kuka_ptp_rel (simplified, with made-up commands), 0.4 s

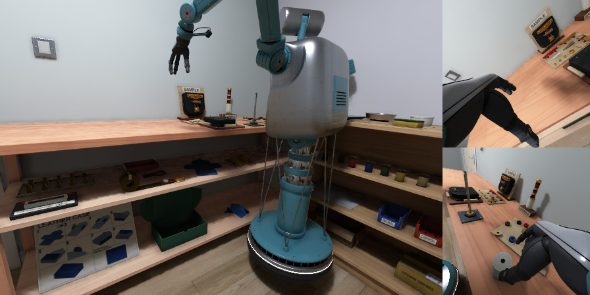R joints 60 107 -70 111 138 -47 -34, 353 -413 946, -18 38 -91, 92 40 -1, 46, tips 15 5 125, 15 88 125, 6 44 74. L joints 31 147 -45 116 -21 30 145, 351 510 1097, 0 0 -100, -100 0 0, 96, tips 15 12 123, 21 -106 124, 4 -106 125. Torso joints 266. Base. Camera -470 998 996, 71 -66 -24, -67 -74 5

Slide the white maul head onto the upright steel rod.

R: PTP_REL {A1 0.17, A2 -4.05, A3 -4.33, A4 -6.08, A5 5.77, A6 -4.32, A7 -9.05}
R: GRIP(47.8)
